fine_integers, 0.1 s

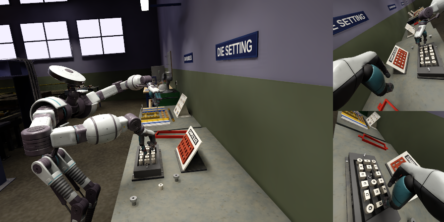R 720 -199 989, 3 4 -100, 51 86 5, 23, tips 21 28 153, 22 87 155, 9 54 93. L 684 296 1185, 15 -14 -98, -74 64 -20, 9, tips 21 -37 153, 24 -79 154, 9 -54 92. Base. Camera 1060 -1370 1497, -17 96 -22, 98 16 -8
72048,-19922,98943,8293,30136,729,2286,2109,2759,15329,2249,8750,15456,877,5420,9264,68397,29640,118537,-12680,27731,-2847,899,2094,-3743,15285,2367,-7916,15446,871,-5448,9249,0,0,0

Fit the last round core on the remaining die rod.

74759,-24931,98377,8742,29989,729,2282,2125,2697,15327,2207,8709,15439,872,5429,9258,68438,29637,118546,-12681,27733,-2837,931,2109,-3763,15290,2363,-7912,15442,869,-5451,9264,0,5,1
